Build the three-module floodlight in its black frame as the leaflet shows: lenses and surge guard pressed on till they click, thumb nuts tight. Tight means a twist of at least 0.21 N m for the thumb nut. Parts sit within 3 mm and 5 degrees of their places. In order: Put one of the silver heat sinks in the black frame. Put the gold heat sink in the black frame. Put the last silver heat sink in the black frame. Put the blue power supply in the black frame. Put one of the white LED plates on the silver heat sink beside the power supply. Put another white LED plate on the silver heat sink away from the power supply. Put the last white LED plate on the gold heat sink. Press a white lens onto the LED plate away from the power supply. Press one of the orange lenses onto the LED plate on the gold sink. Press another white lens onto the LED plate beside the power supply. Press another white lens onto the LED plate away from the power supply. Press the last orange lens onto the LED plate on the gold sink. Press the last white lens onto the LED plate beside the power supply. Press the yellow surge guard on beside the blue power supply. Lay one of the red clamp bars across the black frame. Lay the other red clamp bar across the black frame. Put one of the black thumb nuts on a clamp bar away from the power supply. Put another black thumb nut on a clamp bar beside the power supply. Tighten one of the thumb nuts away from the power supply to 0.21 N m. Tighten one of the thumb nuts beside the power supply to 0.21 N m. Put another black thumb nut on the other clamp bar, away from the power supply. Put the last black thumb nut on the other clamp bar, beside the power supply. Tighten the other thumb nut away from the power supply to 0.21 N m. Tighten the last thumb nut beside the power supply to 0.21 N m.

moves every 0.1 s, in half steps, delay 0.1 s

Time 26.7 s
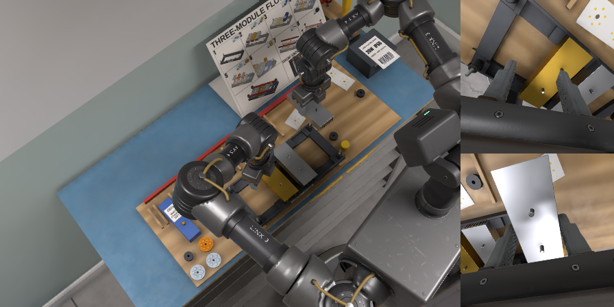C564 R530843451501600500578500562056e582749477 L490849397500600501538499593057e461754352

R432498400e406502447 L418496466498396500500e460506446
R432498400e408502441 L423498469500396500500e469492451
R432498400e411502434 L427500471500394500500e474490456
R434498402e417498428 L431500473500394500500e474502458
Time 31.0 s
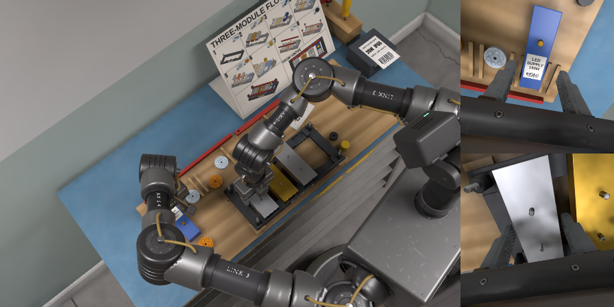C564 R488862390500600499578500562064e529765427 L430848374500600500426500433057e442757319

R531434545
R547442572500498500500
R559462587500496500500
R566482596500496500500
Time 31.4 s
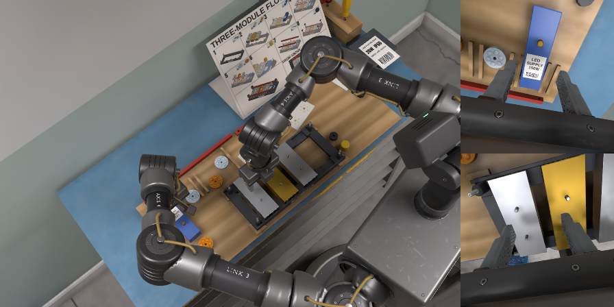C564 R494850399500600500578501563064e535756437 L430848374500600500426500433057e442757319

R566494598500496498500e567480584
R564498598500494498500
R564500598
R566502596500494500500
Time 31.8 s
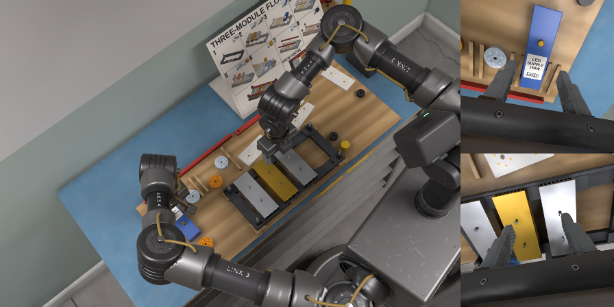C564 R507847418500600500576501565064e549752455 L430848374500600500426500433057e442757319

R566500598500494500500
R566500598500494500500
R566500598500496498500e586492554
R566500598502494498500e587490548
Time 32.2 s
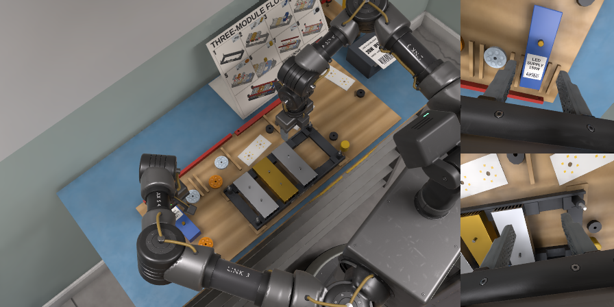C564 R520847438499600499573501568064e566751469 L430848374500600500426500433057e442757319

R564500596502494500500e586494542
R564502596500494500500e586496536
R564500598500496500500
R566502598500496500500
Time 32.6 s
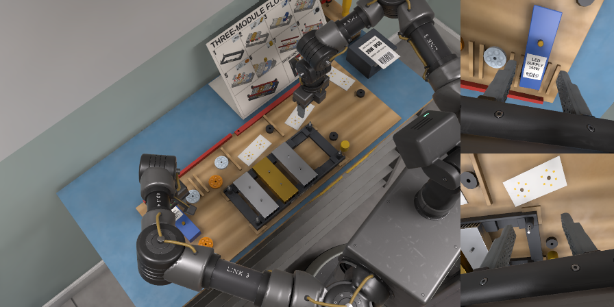C564 R534848458500600500570500571064e584750478 L430848374500600500426500433057e442757319

R566500598502496500500
R564500596502494500500
R564500596
R561502592500496500500
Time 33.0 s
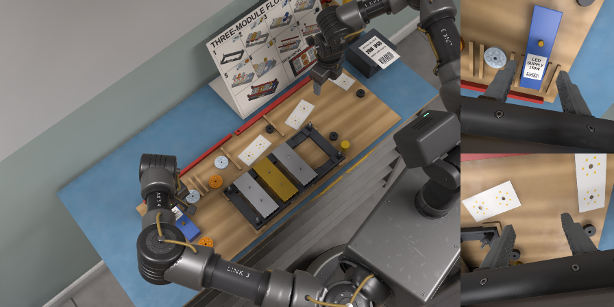C564 R547848478500600500568500574064e601750482 L430848374500600500426500433057e442757319

R557500585
R543500566e537514504
R528500543
R514500521
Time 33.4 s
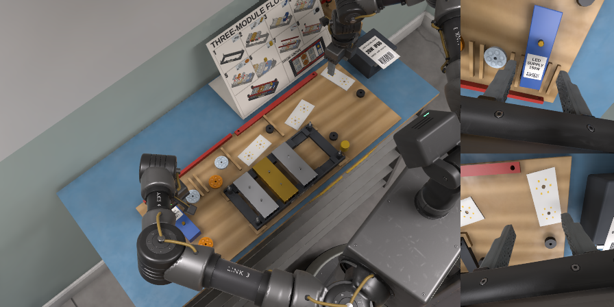C564 R558848495499600500566501575064e613752484 L430848374500600500426500433057e442757319

hold
hold
hold
R500500498500498500500
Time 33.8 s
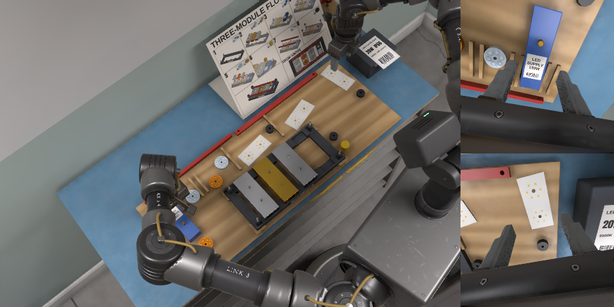C564 R560848497500600500566500575064e614753484 L430848374500600500426500433057e442757319

hold
hold
R498500500 L500500498
R494500499 L497500494500498500500 B500500498
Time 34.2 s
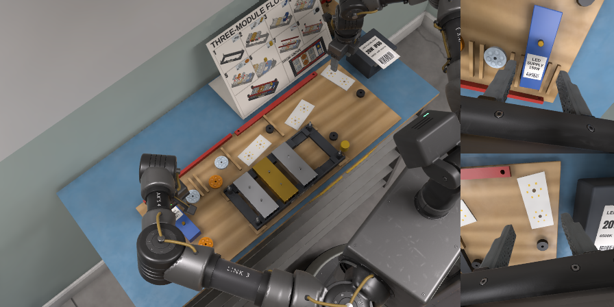C564 R560848497500600500566500575064e614753484 L430848374500600500426500433057e442757319

R492500499 L497500490 B500500494
R490498499500498500500 L497500490 B500500491
R488500499 L499500490500498500500 B500500488
R483500496500496500500 L496498484 B500500485
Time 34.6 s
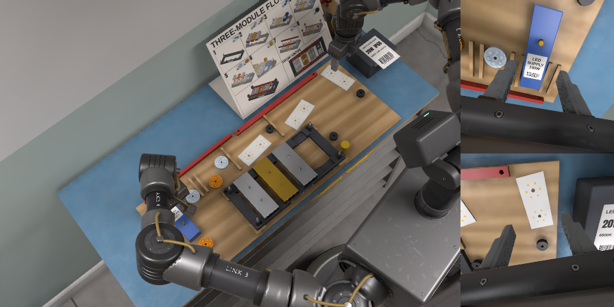C564 R561848497500600500566500575064e615753484 L430848375500600500426500433057e442757320

R477500494500496500500 L494500477500496500500 B500500482
R469498495500494500500 L491500471500494500500 B500500480
R463498494500494500500 L491500465500494500500 B500500479
R457500492500494500500 L490500461500494500500 B500500478
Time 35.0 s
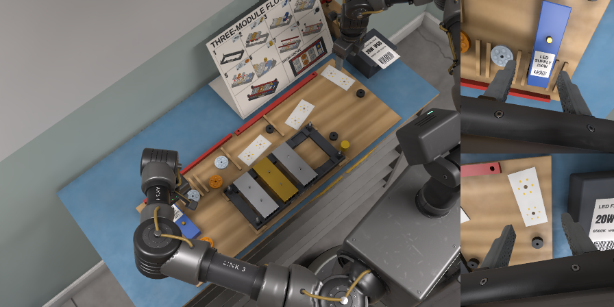C564 R565848498500600500568500574064e618753482 L431848378500600500425500434057e440757322

R453500493500492500500 L488500455500492500500 B500500477
R451500493500492500500 L487500453500490500500 B500500476
R449500491500490500500 L485498451500490500500 B500500475
R447500491500490500500 L485498451500492500500 B500500476
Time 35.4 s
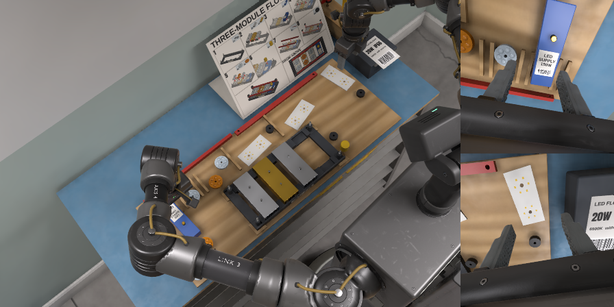C564 R566848498500600500569500573064e619753480 L432848380500600500424500435057e437758324

R445498491502490500500 L485500449500492500500 B500500477
R445498491502492500500 L485500447500490500500e489496449 B500500478
R447500491500492502500 L485500449500490498500e492492455 B500500479
R449500491500492502500 L485500451500492498500e492496455 B500500481
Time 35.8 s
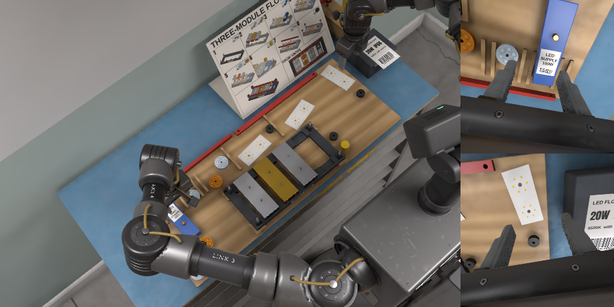C564 R567848498500600500569500573064e618753477 L432848380499600500424500436057e434758324

R453500493500492500500 L488500455500492500500 B500500483
R455498494500492500500 L488500459500492500500 B500500486
R461500494500492500500 L488500463500494500500 B500500489
R467500493500494500500 L491500467500494500500 B500500492
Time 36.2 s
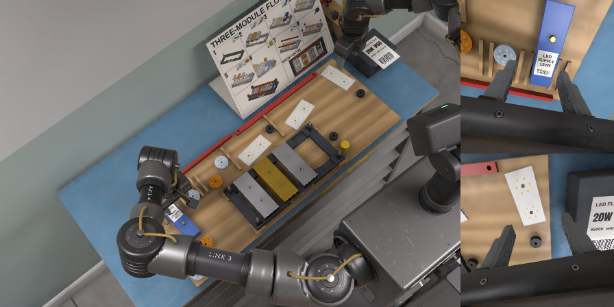C564 R565848498500600500568500573064e616754474 L432848379500600500424500435057e432757322

R473500495500496500500 L493500475 B500500494
R480500496500496500500 L494500478500496500500
R482500498 L494500484
R486500499500498500500 L497500486500496500500
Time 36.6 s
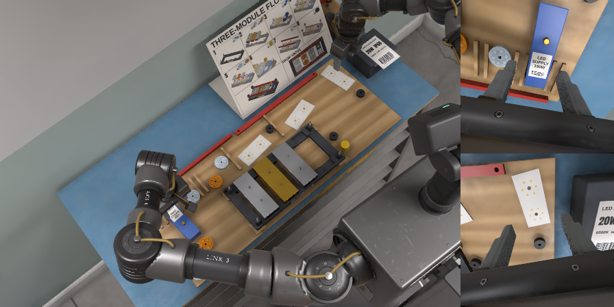C564 R562848497500600500567500574064e613754473 L431848376500600500425500434057e431758320

R490500497 L499500490
R496500498
R498500500 L500498498
hold
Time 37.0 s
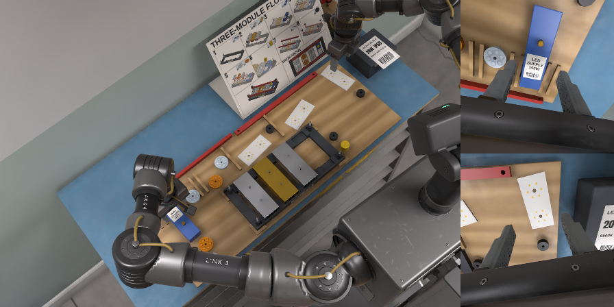C564 R560848497500600500566500575064e611754472 L430848374500600500426500432057e430758318

hold
R502500500 L500500502
hold
hold
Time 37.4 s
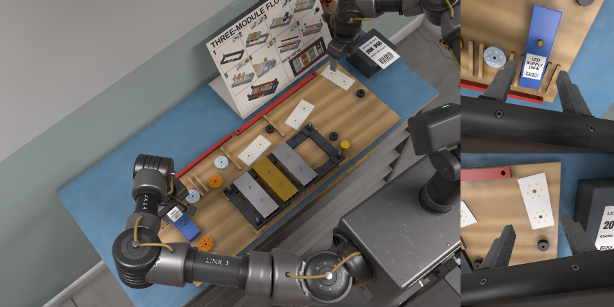C564 R560848497500600500566500575064e611754472 L430848374500600500426500432057e430758317

R502508500 L500518500
R502522500 L500536500
R502550500 L500546500
R500570500 L500540502
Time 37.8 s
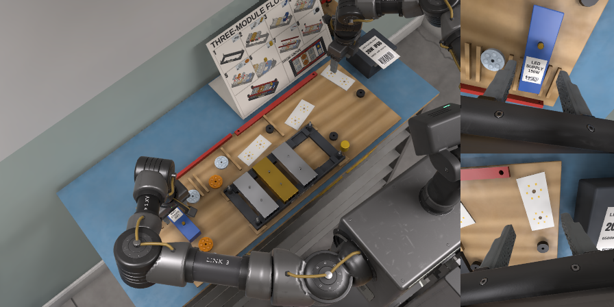C564 R560851497500600500566500575064e611756473 L430853374500600500426500432057e430760318

R502568500 L500524500
R502548500 L500508500
R500524498
hold
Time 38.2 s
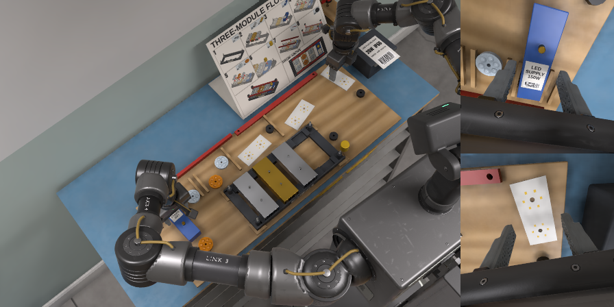C564 R560863497500600499566500575064e609764473 L430857374500600500426500432057e430763319

hold
hold
hold
hold
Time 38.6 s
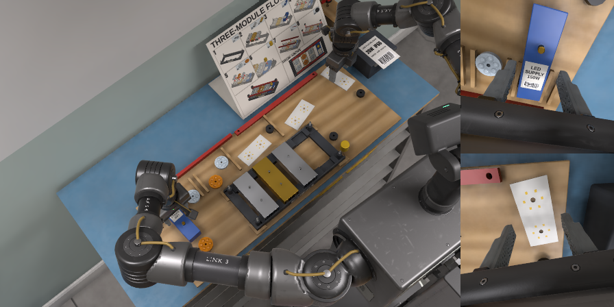C564 R560864497500600500566500575064e609765473 L430857374500600500426500432057e430763319

L502510500
L502522500
L502532500498500500500
L500534500
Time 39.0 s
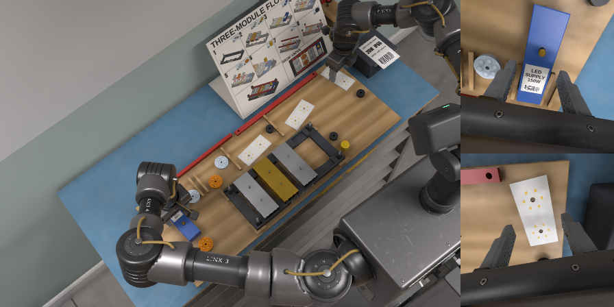C564 R560864497500600500566500575064e609765473 L430860374500600500426500432057e430764319

L500530500
L502524500
L502514500
L500508500500500500460
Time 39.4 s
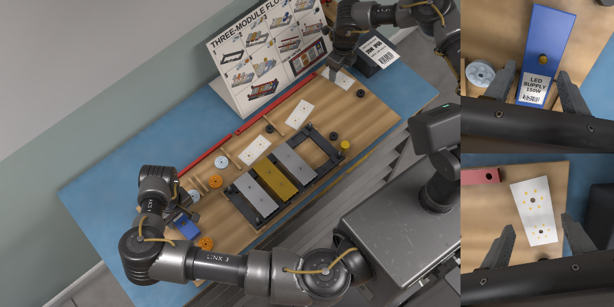C564 R560864497500600500566500575064e609765473 L430866374500600499426500432057e431767321

L500504500500500500460
L500502500500500500460
L502502500500500500460
L502502500500500500490
L502502500502500500490
L502502500502500500490
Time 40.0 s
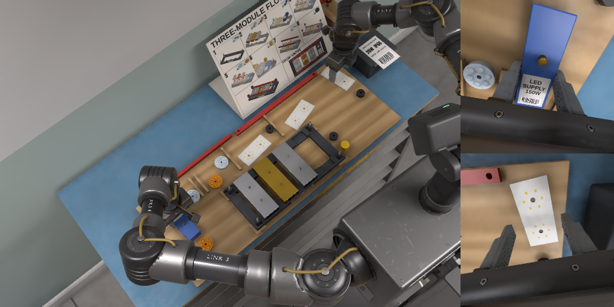C564 R560864497500600500566500575064e609765473 L430866374500600499426499432044e431768322

hold
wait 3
L502482500
L504460502500502500500e498472496
L515428511e498456496
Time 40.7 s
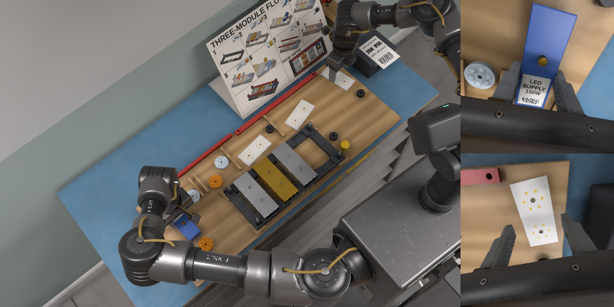C564 R560864497500600500566500575064e609765473 L430865374500600500426500432044e431768321

L534414517500510500500e503448508
L561418532500538500500e507454525
L585438544500570500500e513454551
L599466551500584500500e519458568
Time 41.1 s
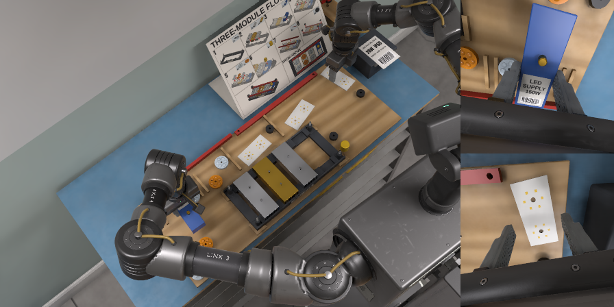C564 R560863497500600500566500575064e609764473 L439850379500600500415500447044e431759322

L604480556500586498500e524464580
L606492556500590498500e531480589
L606494556500598500500e535486591
L606496554500604500500e539488591
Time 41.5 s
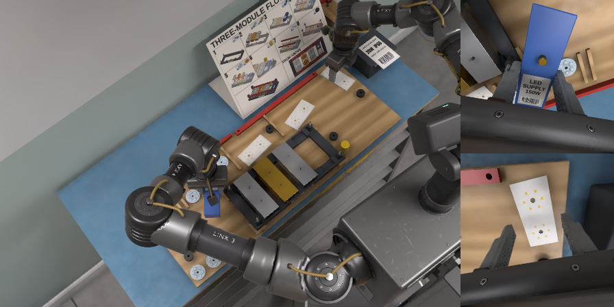C564 R560864497500600500566500575064e609765473 L460847390500600500400500507044e436752338

L604496552500604500500e545490590
L604498552500606498500e551492589
L604498552502606498500e559488587
L604498552502608500500e565488586
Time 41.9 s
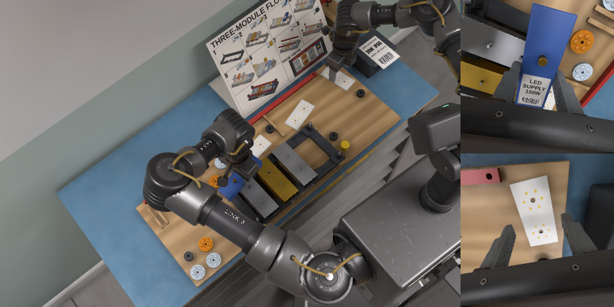C564 R560864497500600500566500575064e609764473 L481847400500600500432500573044e445750356

L600496553502606500500e572488583
L604496554500606500500e574500581
L606496554500604500500e582500578
L608498554502596500500e588500574
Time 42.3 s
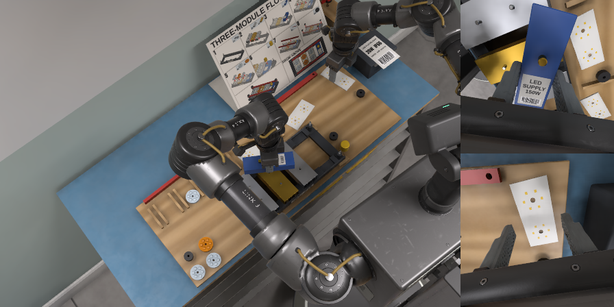C564 R560864497500600500566500575064e609765473 L502847411500600500500500600044e459749373

L604502554502588500500e591496567
L604510552502586500500e597500563
L599522549500580500500
L580536540500562500500
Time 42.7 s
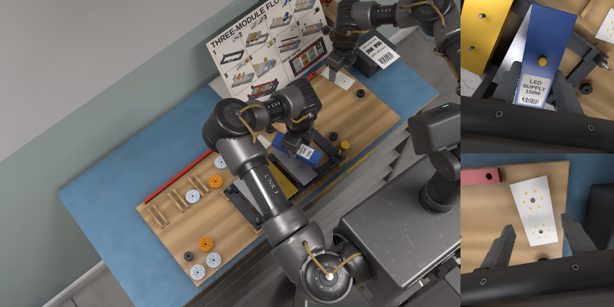C564 R560864497500600500566500575064e609764473 L523848422500600500559500581044e478749388

L559546530502542500500
L532546517502520500500
L513538507
L500522500
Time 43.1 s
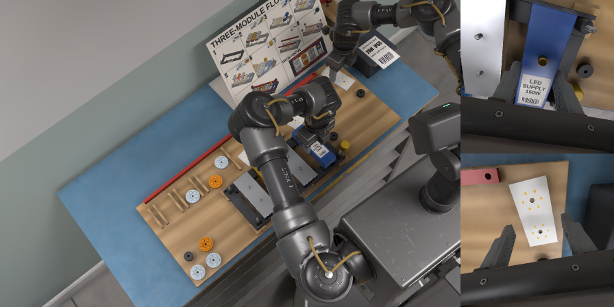C564 R560864497500600500566500575064e609765473 L534857427500600500578500563044e492755395

hold
hold
L500496498500500500500
hold
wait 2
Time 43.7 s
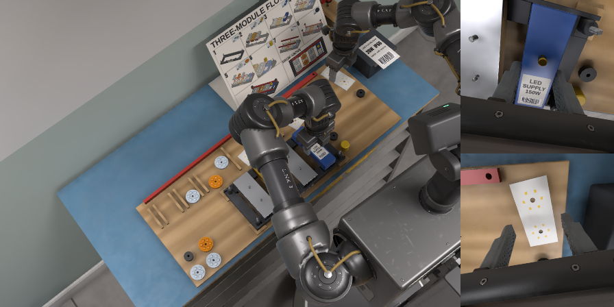C564 R560864497500600500566500575064e609765473 L534860427500600500578500563044e493757395

R500514500 L498504500
R500528500502498500500 L498512498
R500536498 L500518498
R500530498 L500518498
R502518500 L500512500
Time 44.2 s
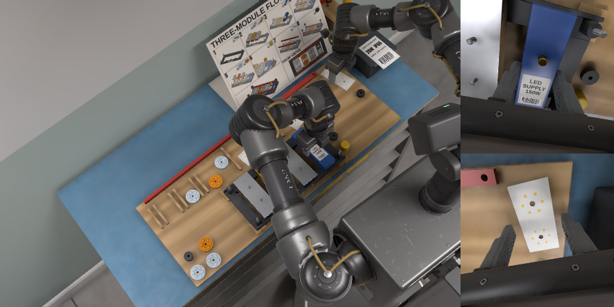C564 R560868497500600500565500576064e608768472 L534862427500600500578500563044e493759396

R502508500500500500460
R500502500500500500460
R498500500500500500460
R500500502500500500460
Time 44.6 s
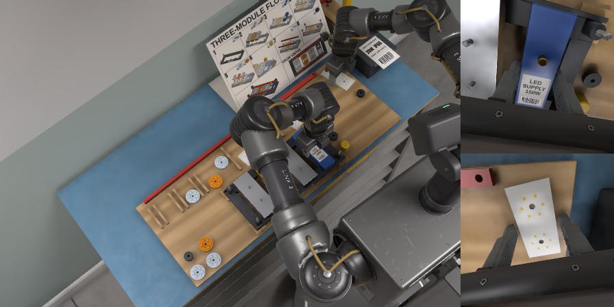C564 R560871497500600500565500576052e607769472 L534863427500600500578500563044e493760396

R498500502500500500490
R500500502500500500490
R500500500500500500490
hold
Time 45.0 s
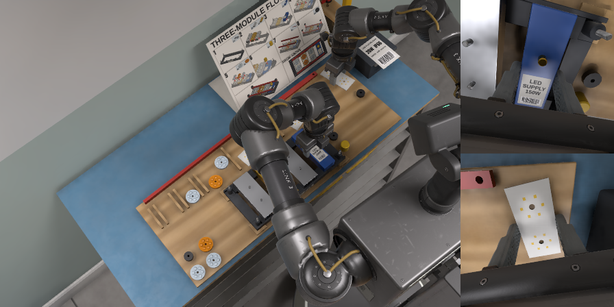C564 R560871497500600500565500576049e607769472 L534863427500600500578500563044e493760396

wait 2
R500482500 L500502500500500500510
R500460498 L500500500500500500508
R495428494
R492412485 L500496498
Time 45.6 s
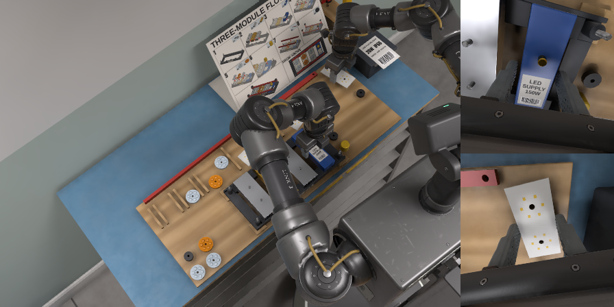C564 R560866497500600500565500576049e608767472 L534863427500600500578500563054e493760396

R480410458500502500500 L498480498
R467428429500504500500 L494462497502498500500
R457452408500506498500e479468492 L471442493500488500500
R450472398498506498500e467478489 L444432487500472500511
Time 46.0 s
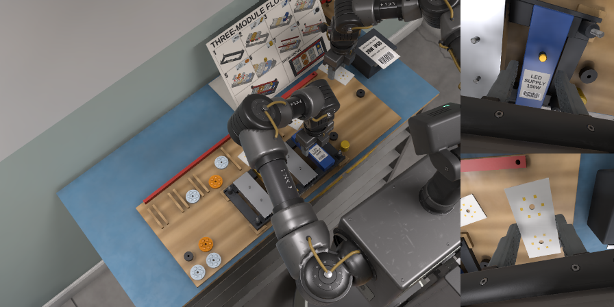C564 R557851490499600501566500575049e610756473 L534860427500600501577499563052e492758395

R446490397498506500500e456490486 L416444484500448500500
R445498395498506500500 L397464478500426500500e417476452
R447500393500506500500 L387482477498414498500e412492446
R447500393500508500500 L383492477498410498500e416502444
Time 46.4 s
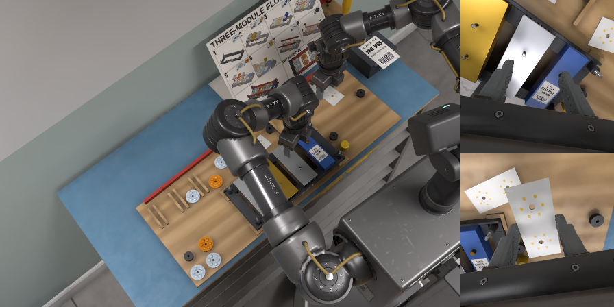C564 R545847466500600500570500571049e602754470 L516848423500600501546499589063e478750388

R449500394500508500500e431492469 L383500475500408500500
R447500395498508500500e426490463 L385502475500406500500
R447498395498506500500e426494459 L385502475500406500500
R449500394498506500500e425506455 L387502477500410500500
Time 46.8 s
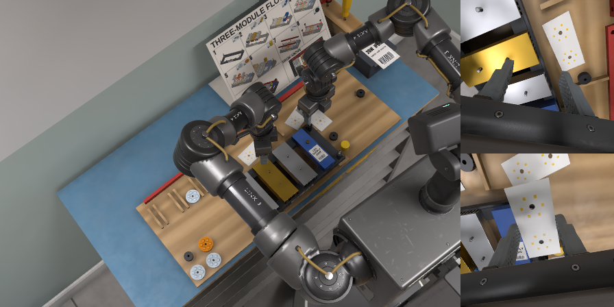C564 R534847445500600500574500567049e588753464 L492848419501600501482499598063e461751376

R450504396500506500500 L391502479500420500500
R450508398500506500500 L402500480498434500500
R455522406500506500500 L424500483498454500500
R460532418 L449500491500472502500
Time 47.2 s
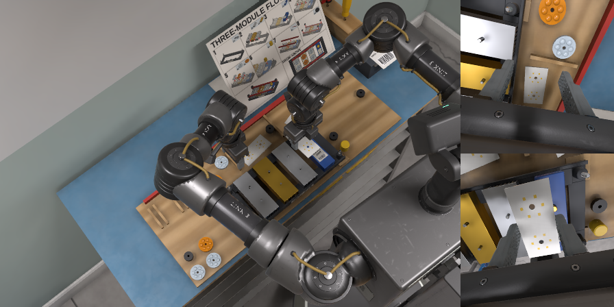C564 R523848424500600500577500564049e573754454 L471848415501600500435500576063e450754364

R475538446 L476500496500488502500
R489534475
R499522492
R500508500500502500500 L502498502500500500500
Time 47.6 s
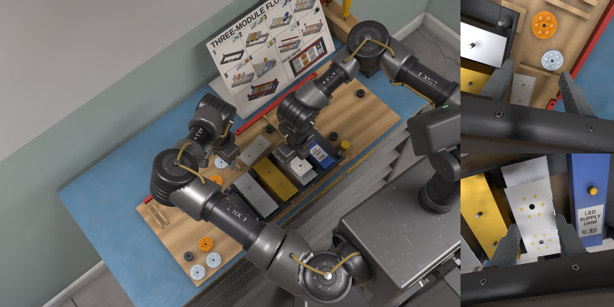C564 R519856414500600500577500563049e564761447 L466848414500600500429500570063e447755361

R500500500500502500500
hold
L500500498
hold
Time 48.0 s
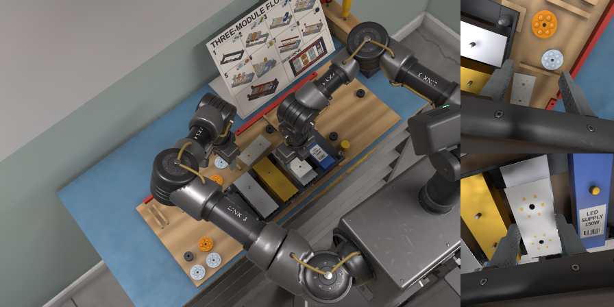C564 R519856414500600500578500563049e563762446 L466848414500600500428500570063e447755361

hold
R500506502
R500514502500498500500
R502520502
